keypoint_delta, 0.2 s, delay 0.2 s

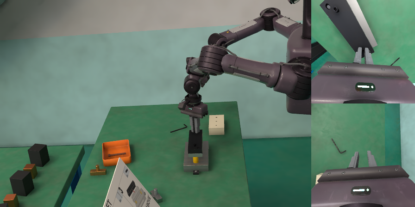R 81 895 2145, -54 81 23, 0 -28 96, 26. L 81 942 1815, 0 100 0, -76 1 65, 9. Base. Camera 1053, -4 41 91, 100 9 0

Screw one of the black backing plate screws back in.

R500500500 L501500499519499503474500500 B500500500
